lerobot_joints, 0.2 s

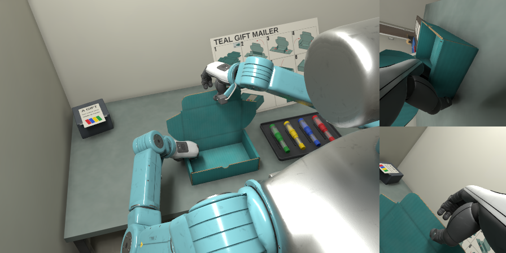R joints 70 0 -61 91 11 -83 53, 574 86 1094, 36 10 -93, 89 24 38, 31, tips 15 24 124, 21 70 125, 4 71 125. L joints 32 27 -20 86 66 -67 -90, 550 192 868, 51 -4 -86, 5 100 -1, 4, tips 13 -36 123, 21 -55 123, 5 -55 126. Torso joints 342. Base. Camera -176 325 1666, 73 -16 -67, -28 -96 -7
{"right_j1.pos": 69.7, "right_j2.pos": -0.1, "right_j3.pos": -60.5, "right_j4.pos": 90.7, "right_j5.pos": 11.2, "right_j6.pos": -82.5, "right_j7.pos": 52.8, "right_grip.pos": 32, "right_thumb_x.pos": 15.1, "right_thumb_y.pos": 24.4, "right_thumb_z.pos": 123.7, "right_index_x.pos": 21.2, "right_index_y.pos": 70.2, "right_index_z.pos": 125.0, "right_middle_x.pos": 4.0, "right_middle_y.pos": 70.8, "right_middle_z.pos": 125.0, "left_j1.pos": 31.8, "left_j2.pos": 26.6, "left_j3.pos": -20.5, "left_j4.pos": 85.5, "left_j5.pos": 65.6, "left_j6.pos": -67.4, "left_j7.pos": -90.2, "left_grip.pos": 4, "left_thumb_x.pos": 12.8, "left_thumb_y.pos": -36.4, "left_thumb_z.pos": 123.5, "left_index_x.pos": 20.7, "left_index_y.pos": -55.2, "left_index_z.pos": 123.0, "left_middle_x.pos": 4.8, "left_middle_y.pos": -55.1, "left_middle_z.pos": 125.7, "t1.pos": 341.9, "forward.pos": 0.0, "left.pos": 0.0, "turn_left.pos": 0.0}

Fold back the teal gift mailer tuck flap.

{"right_j1.pos": 69.0, "right_j2.pos": -0.1, "right_j3.pos": -60.8, "right_j4.pos": 90.2, "right_j5.pos": 10.8, "right_j6.pos": -81.6, "right_j7.pos": 52.9, "right_grip.pos": 23, "right_thumb_x.pos": 15.6, "right_thumb_y.pos": 29.6, "right_thumb_z.pos": 122.7, "right_index_x.pos": 21.2, "right_index_y.pos": 67.3, "right_index_z.pos": 124.4, "right_middle_x.pos": 4.0, "right_middle_y.pos": 69.4, "right_middle_z.pos": 124.5, "left_j1.pos": 32.1, "left_j2.pos": 26.1, "left_j3.pos": -21.0, "left_j4.pos": 83.2, "left_j5.pos": 65.5, "left_j6.pos": -67.2, "left_j7.pos": -91.3, "left_grip.pos": 0, "left_thumb_x.pos": 16.7, "left_thumb_y.pos": -55.4, "left_thumb_z.pos": 116.6, "left_index_x.pos": 20.8, "left_index_y.pos": -49.5, "left_index_z.pos": 121.2, "left_middle_x.pos": 5.1, "left_middle_y.pos": -44.6, "left_middle_z.pos": 120.8, "t1.pos": 341.3, "forward.pos": -0.1, "left.pos": 0.0, "turn_left.pos": 0.0}
